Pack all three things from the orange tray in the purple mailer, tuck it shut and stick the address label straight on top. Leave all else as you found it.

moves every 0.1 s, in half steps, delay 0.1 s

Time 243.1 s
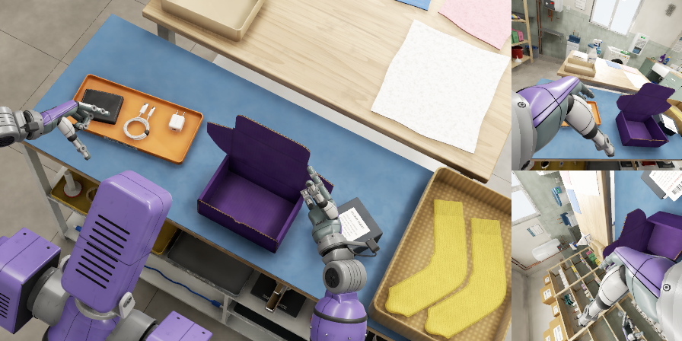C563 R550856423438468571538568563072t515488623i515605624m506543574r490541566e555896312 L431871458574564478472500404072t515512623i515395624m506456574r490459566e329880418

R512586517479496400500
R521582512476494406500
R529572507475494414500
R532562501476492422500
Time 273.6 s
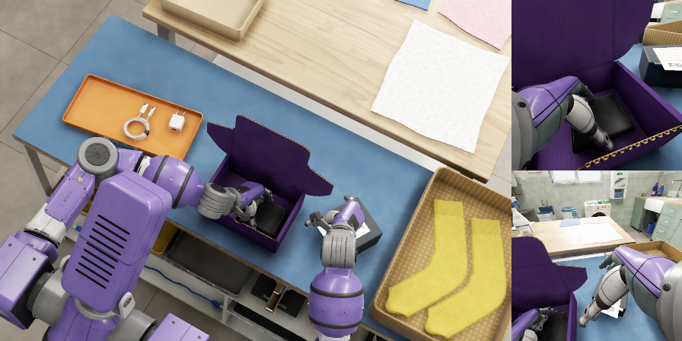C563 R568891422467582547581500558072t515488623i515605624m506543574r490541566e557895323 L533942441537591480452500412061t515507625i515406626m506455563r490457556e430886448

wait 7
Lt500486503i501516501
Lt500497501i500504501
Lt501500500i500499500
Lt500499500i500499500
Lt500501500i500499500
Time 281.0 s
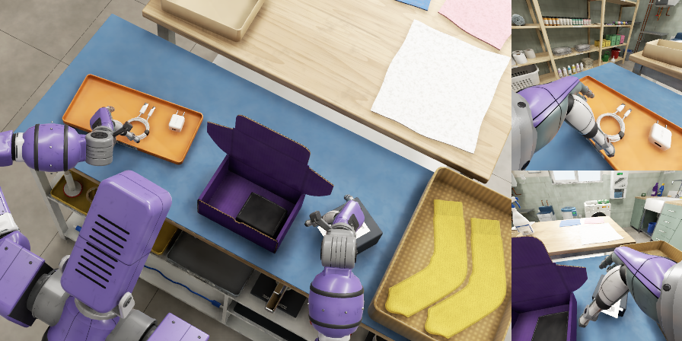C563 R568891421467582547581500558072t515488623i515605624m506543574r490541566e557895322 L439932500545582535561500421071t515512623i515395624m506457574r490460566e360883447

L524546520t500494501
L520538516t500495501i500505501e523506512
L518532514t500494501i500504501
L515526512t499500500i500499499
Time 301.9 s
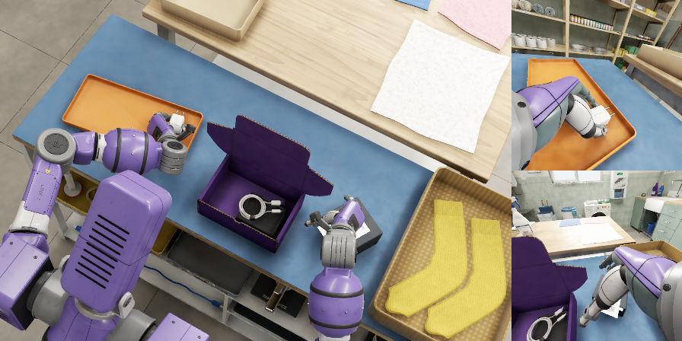C563 R568891422467582547581500558072t515488623i515605624m506543574r490541566e557895322 L473942509540571558582500443023t515480624i515429626m506456574r490460566e404891455

Lt501492499i501509498m500500499r500500499
Lt501483496i502517495m500500497r500500497
L500494500t502477494i503523493
L500468500500504500500i503521493m500500497r500500497
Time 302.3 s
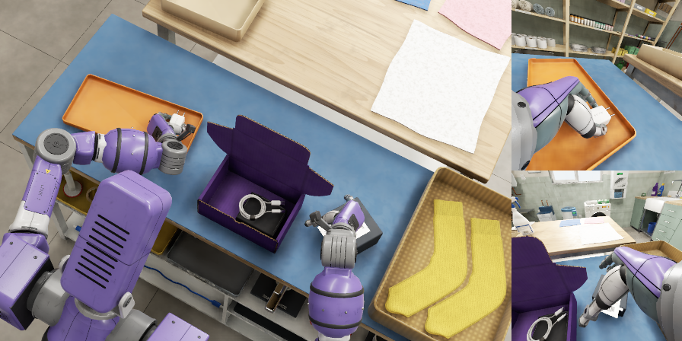C563 R568891422467582547581500558072t515488623i515605624m506543574r490541566e557895322 L473942509540571558582500443020t515478624i515431625m506456572r490460564e404890455

L500438496500510500500t502477494i503523493m500500497r500500497
L504424479500520500500m500500497
L508430461500526500500m500500497r500500497
L516446438500530498500m500500497
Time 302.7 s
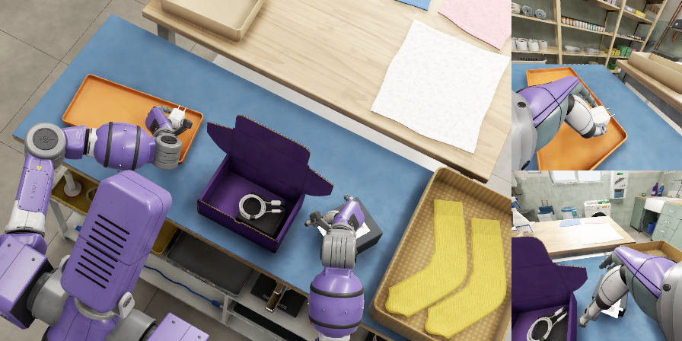C563 R568891422466582547581500558072t515488623i515605624m506543574r490541566e557895322 L474928505547571553574501433019t514478624i515431625m506456568r490460560e397883456

L520464419500534500500m500500497r500499497
L523472411500536500500
L522472409500538500500t503477494m500500497r500499498e477474496
L523474411498536500500e483476496
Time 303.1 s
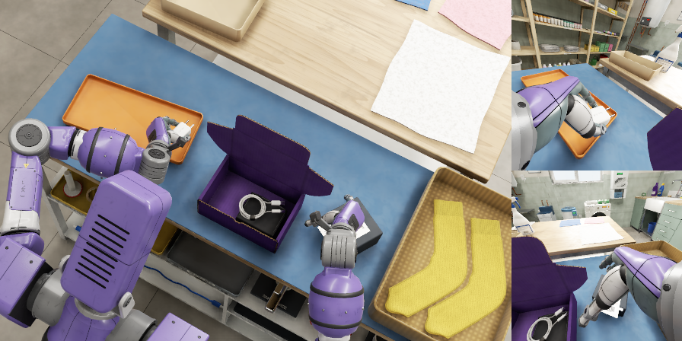C563 R568891422467582547581500558072t515488623i515605624m506543574r490541566e557895322 L479920486559570539554501416019t514478624i515431625m507456565r490459557e391878455

Re500502502 L525474411498538500500m500499498r500499499
L531476416498538500500
L540482419498538500500
L559482427500538500500e526484499
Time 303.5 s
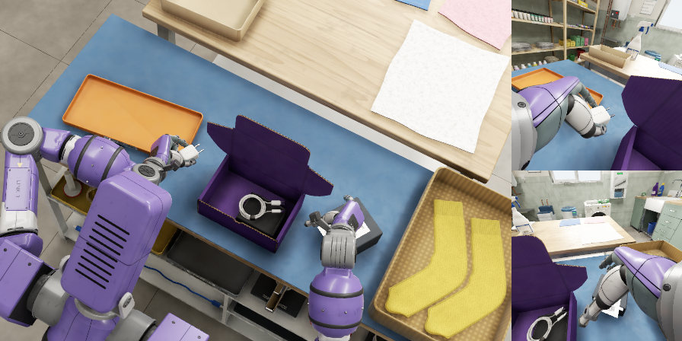C563 R568891422467582547581500558072t515488623i515605624m506543574r490541566e557896323 L486915467567571521530500404020t515478624i515431625m506455563r490458557e390876455

L572492436500536500500e540484500
L585494451500536500500
L592498458500534500500
L594500460500534500500
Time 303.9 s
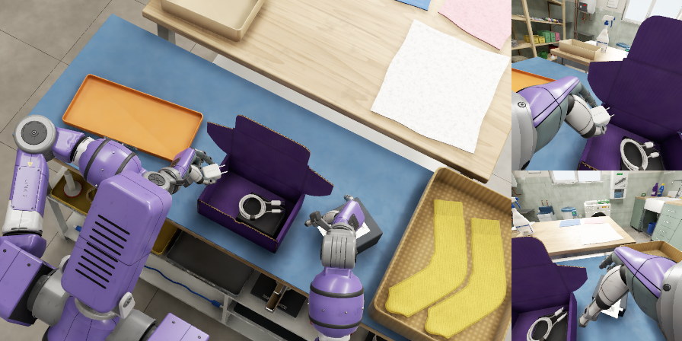C563 R568891422467582547581500558072t515488623i515605624m506543574r490541566e557896323 L503914455570571503504500400020t515478624i515431625m506455563r490458557e401874455

L594500462500534498500
L596500462498534498500e559504492
L591500464498532498500e561500487
L556498480500520498500
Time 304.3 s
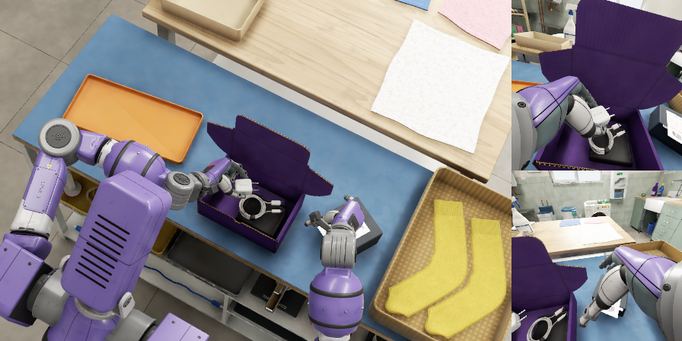C563 R568891422467582546581500558072t515488623i515605624m506543574r490541566e557896323 L523914446569571485479500402020t515478624i515431625m506455563r490458557e414875453

L517500494
hold
hold
hold
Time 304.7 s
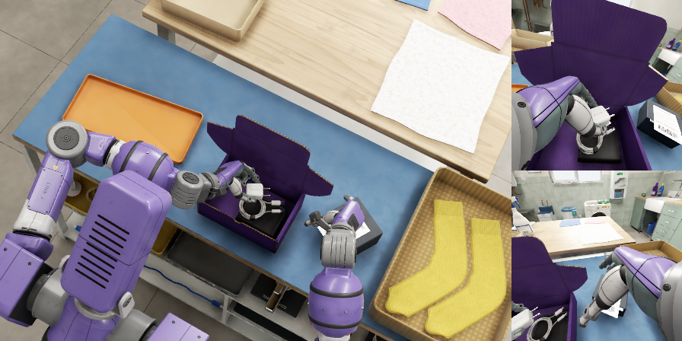C563 R568891422467582547581500558072t515488623i515605624m506543574r490541566e557895323 L526914445569571483476500403020t515478624i515431625m506455563r490458557e416875452

hold
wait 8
L500534500
L500568500
L500580500
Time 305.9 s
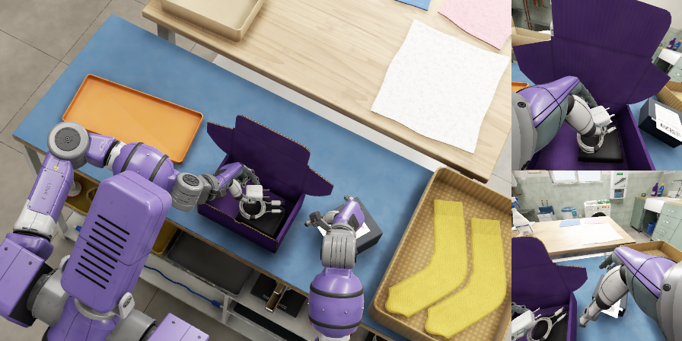C563 R568891421467582547581500558072t515488623i515605624m506543574r490541566e557895323 L526921445569571483476500403020t515478624i515431625m507455563r490458557e416879453

L500572500
L500556498
L500536498
L500516500
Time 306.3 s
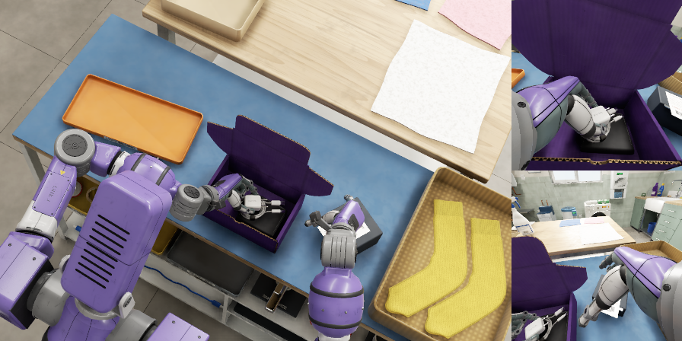C563 R568891422467582547581500558072t515488623i515605624m506543574r490541566e557895323 L526933445569571483476500403020t515478624i515431625m506455563r490458557e417888453

L500506500
hold
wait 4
Lt502483496i503517495r500499499
Lt500494499i501506499r500500499
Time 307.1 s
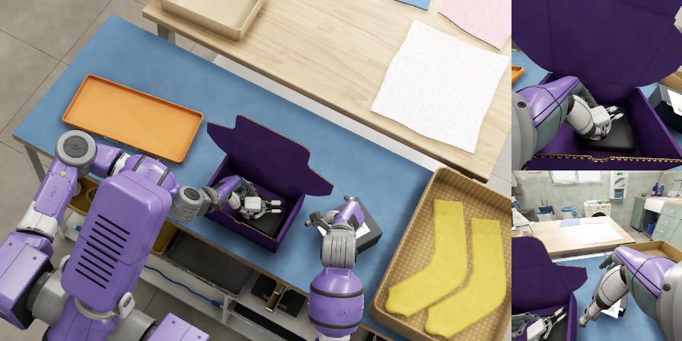C563 R568891422467582547581500558072t515488623i515605624m506543574r490541566e557895323 L526934445569571483476500403020t515478624i515431625m506455563r490457556e417888453

Lt500501500i500499500r500501500
Lt500501500i500499500r500501501
Lt500502500i500499500r500500501
Lt500502500i500498500
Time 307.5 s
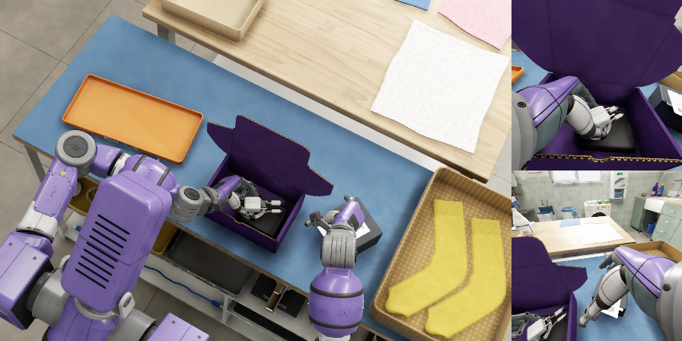C563 R568891422467582547581500558072t515488623i515605624m506543574r490541566e557895323 L526934445569571483476500403023t514480624i515429625m506455563r490458557e417888453

Lt501505500i500494500m500500502r500500501
Lt501506500i500492500m500501505r500501505
Lt500504500m500502507r500501505
Lm500501507r500501506
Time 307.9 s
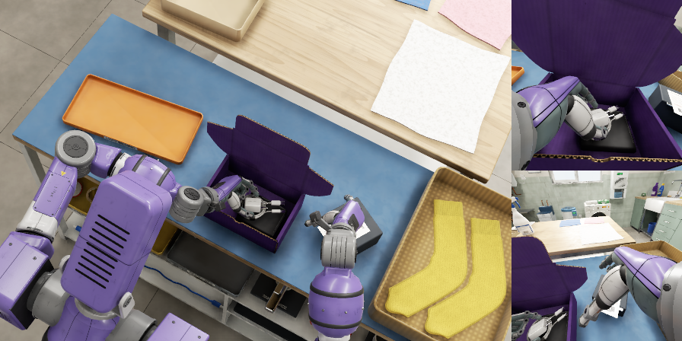C563 R568891422467582547581500558072t515488623i515605624m506543574r490541566e557895323 L526934445569571483476500403032t515486624i515421626m506456568r490459561e417888453

Lm500500506r500501505
hold
L500492500
L500454500e500464500
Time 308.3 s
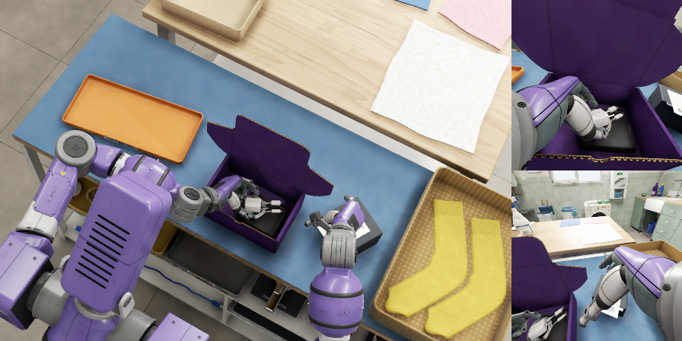C563 R568891422467582547581500558072t515488623i515605624m506543574r490541566e557895323 L526933445569571483476500403033t515486624i515421625m506456574r490460566e417888453

L496414502m500500501e490440501
L480400502e476432501
L462402504
L443412508
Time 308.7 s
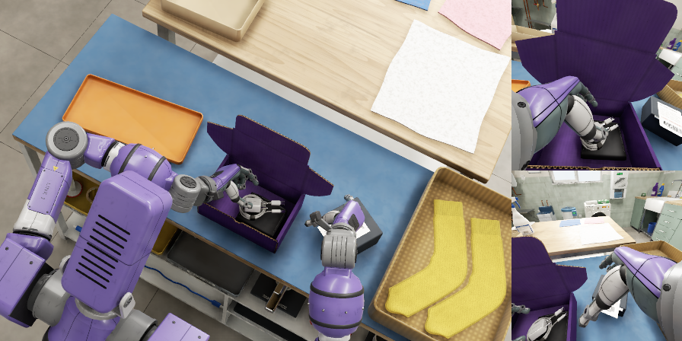C563 R568891422467582547581500558072t515488623i515605624m506543574r490541566e557896323 L521914445569570483476500403033t514486624i515421625m506456574r490460566e412875453

L435426509
L454456505
hold
L500500500
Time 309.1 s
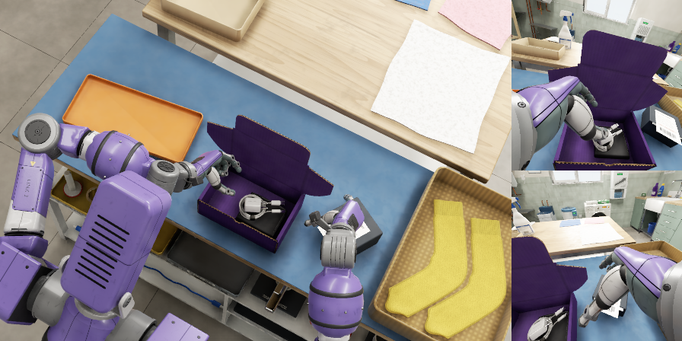C563 R568891422467582547581500558072t515488623i515605624m506543574r490541566e557896323 L512903446569570483476500403033t514486624i515421625m506456574r490460566e402869453

hold
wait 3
B500499500
B498494500
B496488501
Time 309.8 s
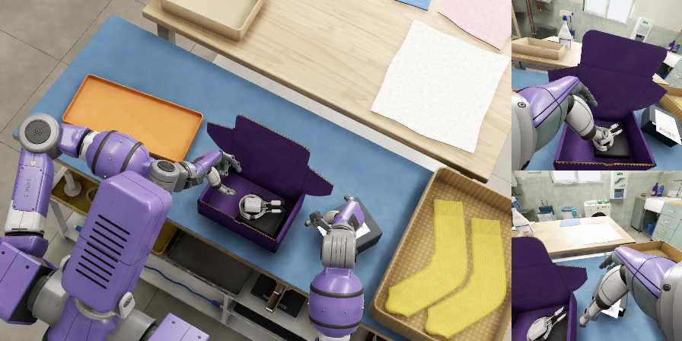C563 R568891421467582546581500558072t515488623i515605624m506543574r490541566e558896322 L512904446569570483476500403033t514486624i515421625m506456574r490460566e402869453

B494481502
B492475502
B490470502
B489467502
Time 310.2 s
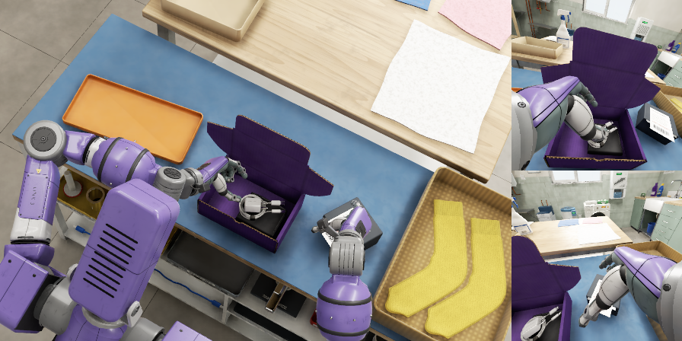C563 R574891415466582546581500559072t515488623i515605624m506543574r490541566e565896315 L518904440569570483476500403033t514486624i515421625m506456574r490460566e409869445

B489466502
B490467502
B491469503
B492473503
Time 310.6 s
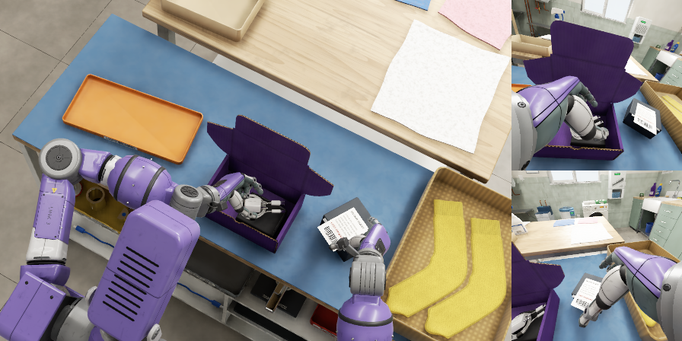C563 R584891405466582546581500559072t515488623i515605624m506543574r490541566e576896305 L528904429569571484477500403033t514486624i515421625m506456574r490460566e418869434

B493478502
B495486501
B497492500
L498500502
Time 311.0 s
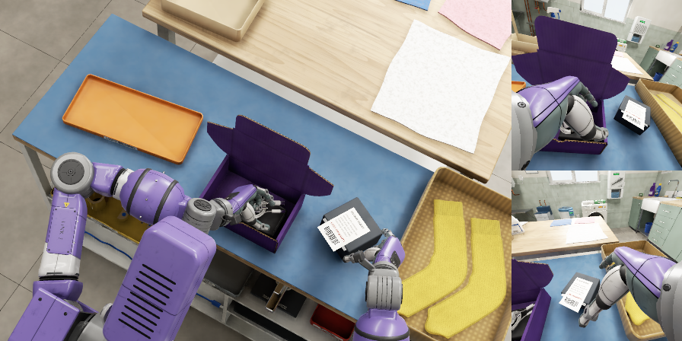C563 R590891399466582546580500560072t515488623i515605624m506543574r490541566e581896300 L534904423569571484478500403033t514486624i515421625m506456574r490460566e423869428

hold
hold
hold
hold
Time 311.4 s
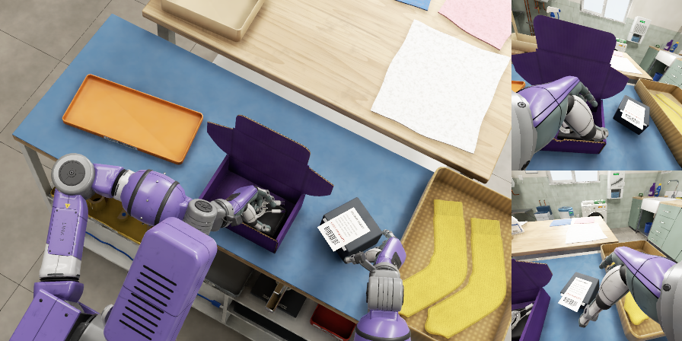C563 R590891399466582546580500560072t515488623i515605624m506543574r490541566e581896300 L534903423569570484478500403033t514486624i515421625m506456574r490460566e423869428

hold
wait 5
R485486526502494504500t500505502i500489502 L475478529500504498500t500494500i500506500
R471472553505486506500t500511502i500483502 L452454559500508498500t500489500i500511500
R463464566507484507500t500511501i500484501 L440442575500510496500t500488500i500512500
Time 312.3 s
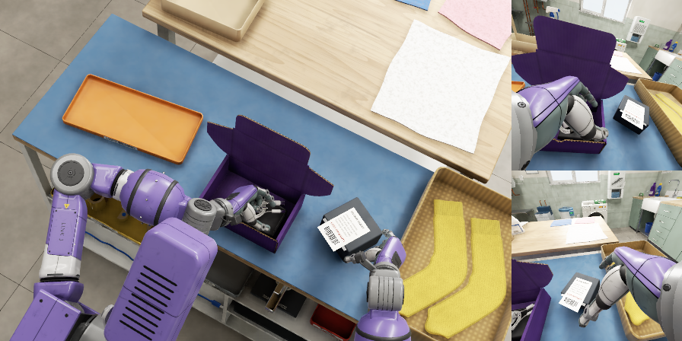C563 R587888404462580546577501563061t515493624i515595626m506543574r490541566e581896307 L529899429569570482475500403025t515481624i515426626m506456574r490460566e415869428

R465464566507484507500t500512500i500489500 L439442573498512496500t501497500i501504500
R467464564507484507500t500509500i500489500 L441444571498512498500t501490498i501510498m500500498r500500498
R466466562509484507500t500511500i500488500 L441446571500510498500t500498500i500502500m499500500r500500501e442494486
R465466564509484507500t500511500i500489500 L439444573500510496500t500496499i500506499m500500499r500500501e450498487
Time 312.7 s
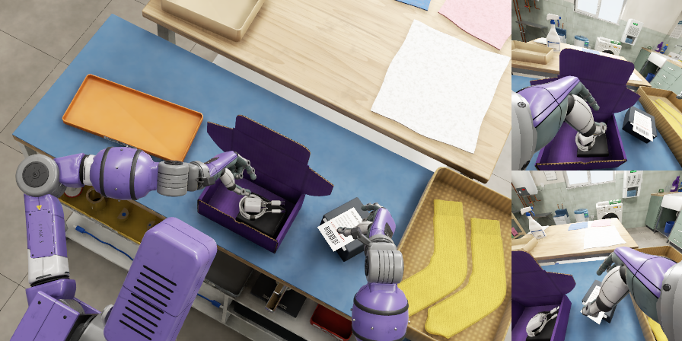C563 R580881417453576544570502571043t515505625i515581626m506543574r490541566e579895323 L518888442569569476468499405011t515472624i516435625m507456573r490460565e400868426

R465464564507484507500t500510500i500488500 L441446571500510496500t501490498i502512497m500500498r500500498e461504490
R467464564507484507500t500509500i500494500 L443446570500510498500t500501500i500498500m500500501r500500501e475502493
R467466564509484507500t500509500i500494500 L445446572500510498500t500503501r500500501
R465466564509484507500t500510500i500496500 L456444577500512496500t499506502
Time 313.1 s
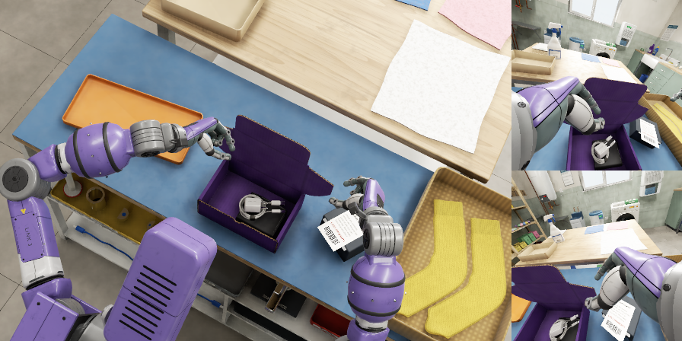C563 R572874430443571541560502580024t515517625i515570626m506543574r490541566e575890337 L505876457569567471461499408005t516468623i516439624m506457573r490460565e394868424

R465464564507486507500t500502499i500495499 L472446581500512496500
R467466564507486507500t501511497i502486496m500500498r500500498 L511456581500512498500
R470468559507486507500t500504500i499500500m500501500r500499500 L540468576500510498500
R482480538505492506500t500506499i500496499m500500499r500500499 L537484548500506498500
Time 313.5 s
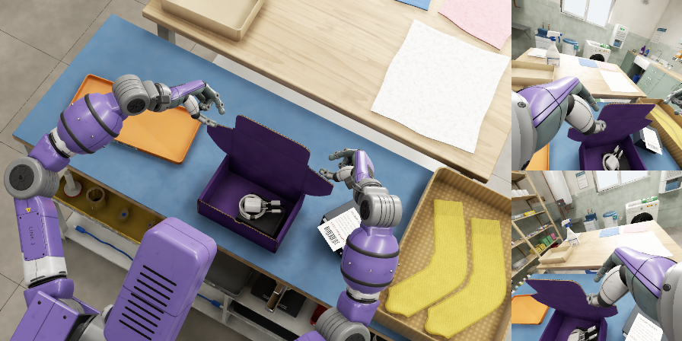C563 R564866444435566538550501586009t516527623i516560624m506543573r490541565e567883351 L502865474567565464453500412013t515473625i516434625m506456575r490460566e409867427

R493494513502498502500t499497501i499507502m500500501r500500501 L516496518
Rt499499501
hold
R498504502t500502500i499500500 L502504500t500498500i499501501
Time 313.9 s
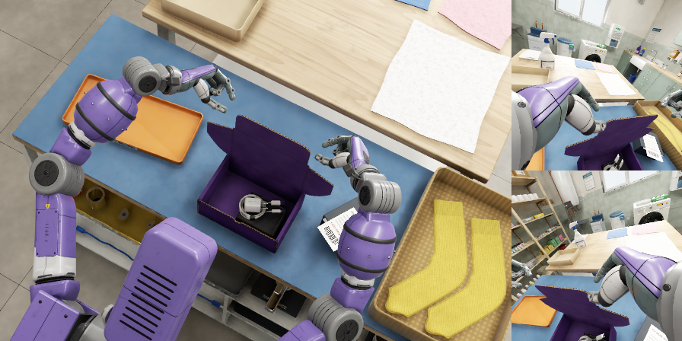C563 R562864447433564537548500588013t515527625i515566626m506544574r490540566e566882352 L506864478567564463451500413013t515473625i516434625m506456575r490460566e413867428

R487514507t500504499i500495499r500500499 L513514491t500495499i500502500m500500499r500500499
R475524511t500502500i500499500r500499500 L524524481t501490498i501507498m500500497r500500498
R471528513r500499500 L528528481t500500499i500501500m500499500r499500500
R471526515r500500501 L529528485t500503501m500500501r500500501
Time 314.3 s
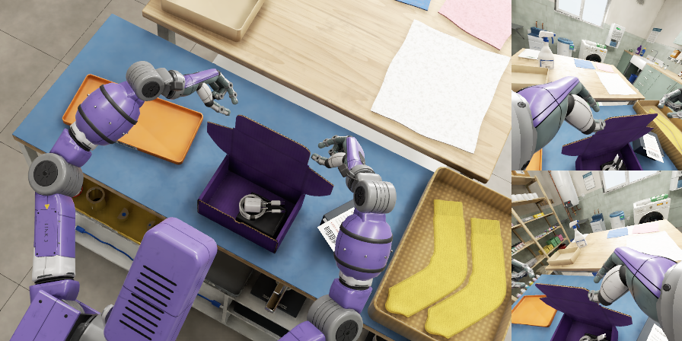C563 R559868448433564537548500587009t515530624i515563625m506544574r490540566e566886352 L509868476567564463452500412004t515466623i516438624m506456573r490460565e412868428

R473526515r500501500 L529528485i499498501
R475524513 L525524485
R485516508 L515514490
L506506497
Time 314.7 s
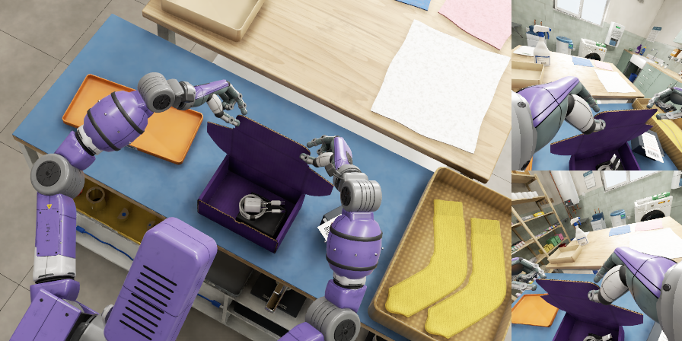C563 R553873451433564537548500588009t515529625i515564626m506544574r490541566e566889353 L515873473567564463452500412010t515471625i515436626m506456574r490460566e413870428

hold
hold
Rt500503500i500497500 Lt500495500i500504500
Rt500506500i500495500 Lt500493500i501506500
Ri500494500 Lt500493500i501506500
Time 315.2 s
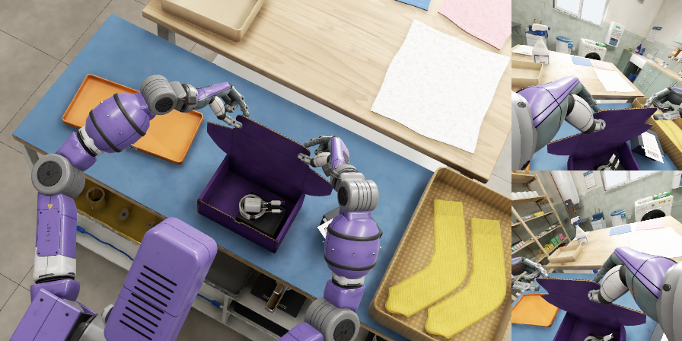C563 R553873451433564537548500588007t515531625i516563626m506544574r490541566e566889353 L515873473567564463452500412007t515468625i515438626m506456574r490460566e413870428

Rt500505500i500494500 Lt500494500i501506500
Rt500505500i501494500 Lt500494500i501506500
Rt500505500i501494500 Lt500494500i501506500
Rt500505500i501494500 Lt500497499i500504499
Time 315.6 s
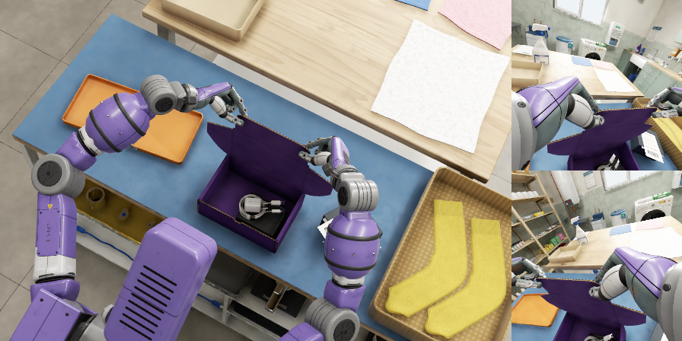C563 R553873451433564537548500588000t515538625i516555626m506544574r490541566e566889353 L515873473567564463452500412000t515461625i517445626m506456574r490460566e413870428

Rt500503499i500496499 Lt501487495i502512495m500500498r500500498
Rt501511496i502488495m500500499r500500499 Lt503477490i504521490m500500497r500500497
Rt502521490i504480490m500500497r500500497 Lt503470486i505526486m500500497
R498500500502500500500t503530485i505475486 L500498500502500498500m500500497r500500497
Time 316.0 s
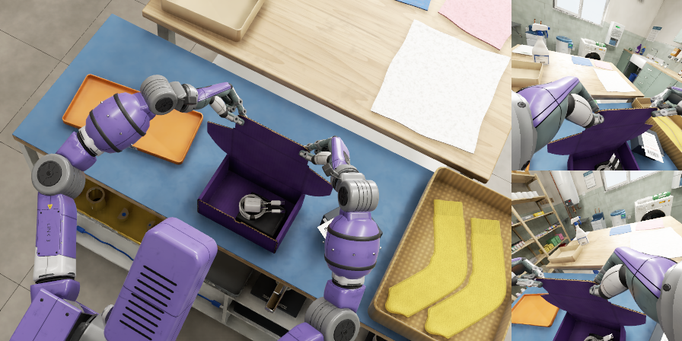C563 R553873451433564537548500588000t515538625i517551625m506544574r490541566e566889353 L515873473567564463452500412000t515459624i516447625m506456572r490460564e413870428

R495500494513500493500m500500497r500500497 L495500494513500493500i505526486m500500497r500500497e472500497
R495502488527500485500t503529487i505473486m500500497r500500497 L493500489525500487500m500500497
R492500485532500482500t503528487m500500497 L492500485532500482500m500500497r500500497
R492502485532500482500m500500497r500500497 L492502485532500482500
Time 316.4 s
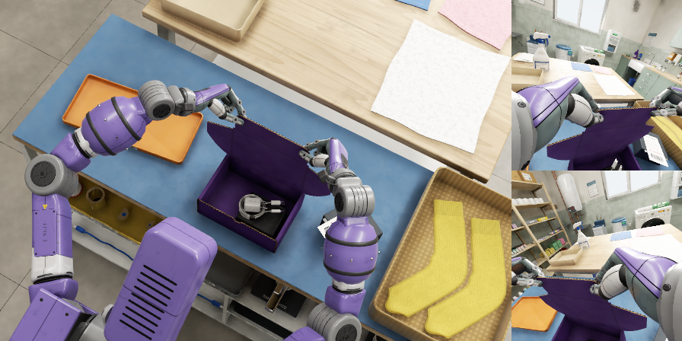C563 R552873450438564545548485586000t516541624i517553626m506544569r490541562e569896348 L514873471571564471452514413000t515458624i517447625m506456568r490460561e405872428

R492504485532498482500 L490504485532500482500i505527486m500500497r500499497
R492506483532498482500i505471485m500500497r500501497 L490506483532500480500
R490508483531500485500 L490508483530500483500t502473487m500500497r500499498
R490510483531500485500t502526488m500500497r500501498 L490510483530500483500
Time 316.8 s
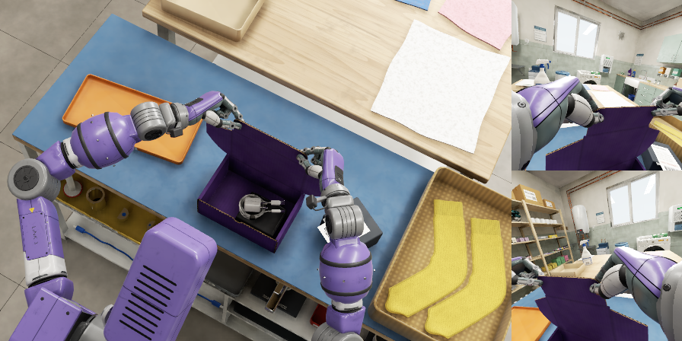C563 R551874447446559560544459580000t517542624i517553626m506544566r490541558e571905340 L513874469580559487457541420000t516458624i516446626m506456565r490459558e396876426

R490512483532498482500e499550470 L490512483530502483500
R490516485532498482500t501525488m500501498r500501498 L492516483532502482500m500499499r500499499
R490520485532500482500 L494518483532502482500
R490524485530500483500 L494522483530500483500
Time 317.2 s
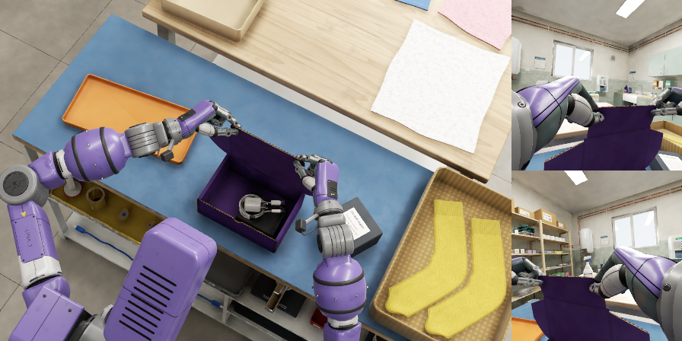C563 R549875444452549573537436567000t517542624i517554626m506544563r490542556e571916333 L511875465587550499463564433000t517457624i516446626m506456563r490458556e391886425

R493528487530500483500 L494528485530500483500
R493534489530500483500 L495534487530500483500
R493540491530500483500 L497540486530500483500t501476488i506529485r500499500
R493544491528500483500 L497542488530500483500
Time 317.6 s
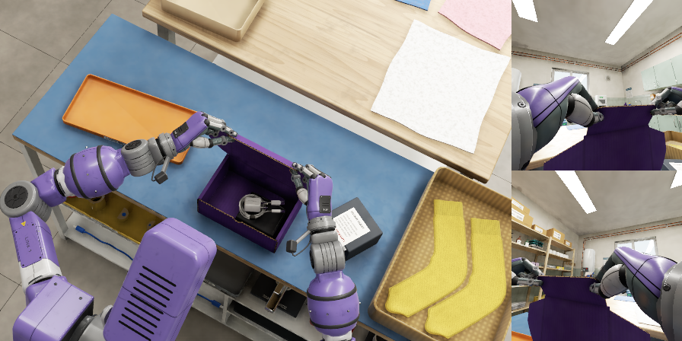C563 R547879440458536583528418550000t517542624i517554626m506545563r490543556e569924326 L509879461592537509472582450000t516457624i516445626m506455563r490457556e391907423

R495548492527500485500e510500461 L497546492527500485500
R498548496523500488500 L498548496523500486500
R500548502519500490500 L500548502521498488500
R503548506517500490500e505494491 L503548506517498490500
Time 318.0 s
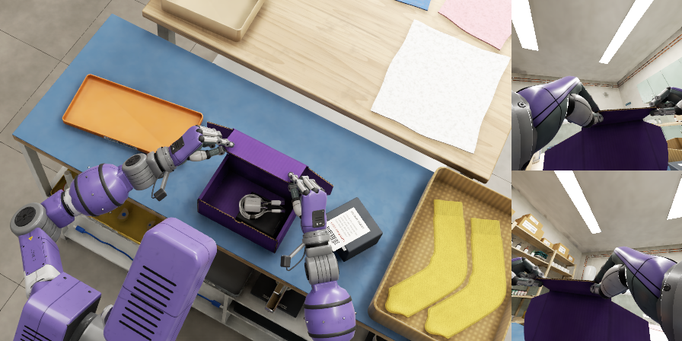C563 R546886438462523589518407532000t515541624i517553626m506545563r490543556e571924319 L508887459596524515482593468000t514458624i516446626m506455563r490456556e394925416

R507546509515500490500e502496500 L505546512515500490500e515532486
R507544513511500491500t504528487 L506542515513500493500t505473487e513516495
R507530511506500495500 L505530513508498495500e508510497
R505518508500500498500 Le504504498
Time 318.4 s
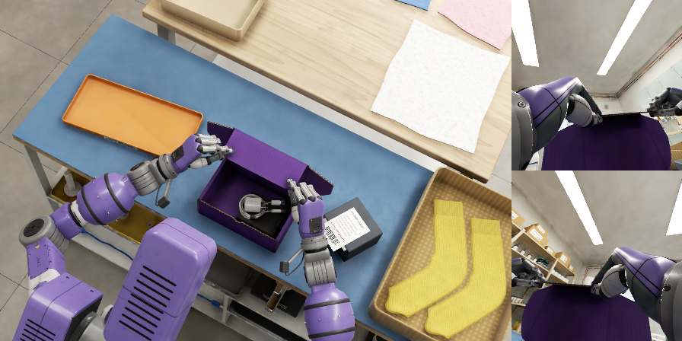C563 R546893439463514592512403520000t512541624i517553626m506545563r490543556e571924320 L508894460597515517489597480000t512459624i517447625m506455563r490456556e397930414

Rt507527487
Lt508472487
hold
Rt506521491i503478489 Lt507478491i504521490
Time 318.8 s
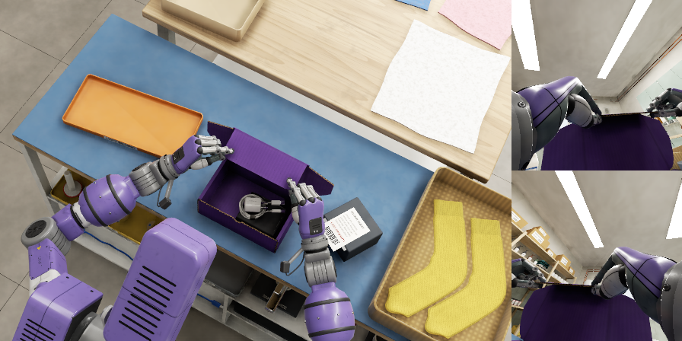C563 R546894439462513592512402519000t512541624i517553626m506545563r490543556e571923320 L508894460598513517490598481000t511459624i517447625m506455563r490456556e397930414

Rt502507498i501492497 Lt502492498i501507498
Rt500499500i500501500 Lt500501500i500499500
Rt500499500 Lt500501500i500499500
Rt501499500i500501500 Lt501501499i500499499
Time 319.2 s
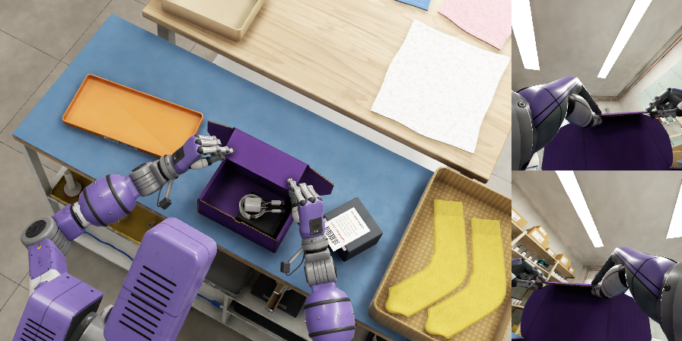C563 R547895439463514592511403520000t511539624i517556627m506545563r490543556e571923319 L508895460597514517489597480000t510462624i516444626m506455563r490456556e397930414

Rt501498500i500501500 Lt501501499i500499499
Rt501495500i499504499m500500502r500499502 Lt501505500i499496500m500500502r500501501
Rt502489500i498511499m500499505r500499505 Lt503512500i499489499m500499504r500502505
Rt502491500i497511497m500499504r500499506 Lt503510500i498488499m500500505r500501505
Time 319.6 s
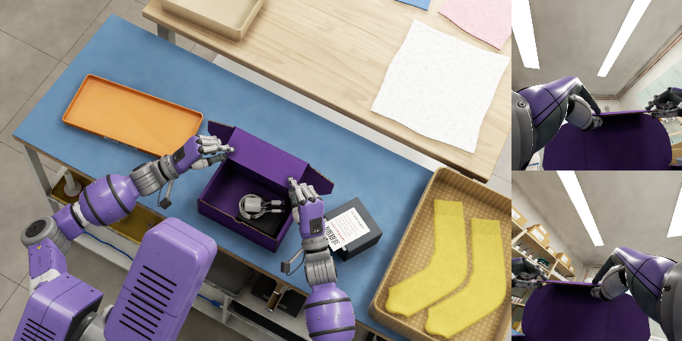C563 R547895440463515592511403521005t512533624i516562626m506544565r490542558e571923319 L509895461597515518489597479005t512467624i516438626m506455565r490458558e397930414

Rt502494500i498509497m500499507r500499506 Lt503506500i499490499m500501507r500501505
Ri498504498r500499505 Lr500501505
Rt501499500m500500505r500499504 Lm500500502
Ri500498500 Li499501500m500500502r500501503
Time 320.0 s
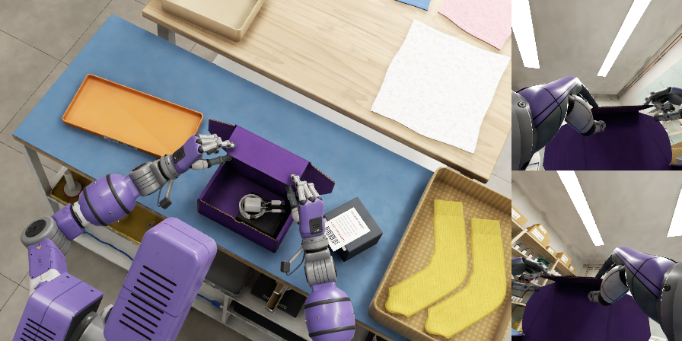C563 R547895440463516592511403521015t514528624i514572624m506543572r490540565e571923320 L509895461597515518488597479016t515473624i515428625m506456571r490459564e397930414

Ri500496501m500500502 Li499503500
Ri500495501 Li500504500
Ri500494501 Li500505500m500500502
Ri500494500 Li500505500
Ri500494500 Li500505500
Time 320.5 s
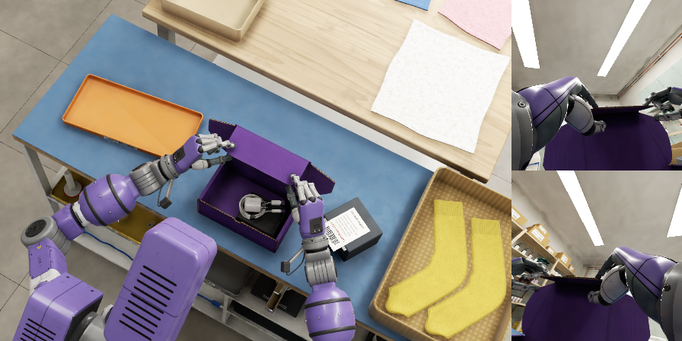C563 R547895440463515592512403521014t515527624i514570625m506543574r490540566e571923320 L509895461597515518488597479015t515473624i514430625m507456574r490460566e397930414

Ri500494499 Li500505500
hold
R502502498i500496499 L496500500i500504500
R510498477i500496500 L474496497
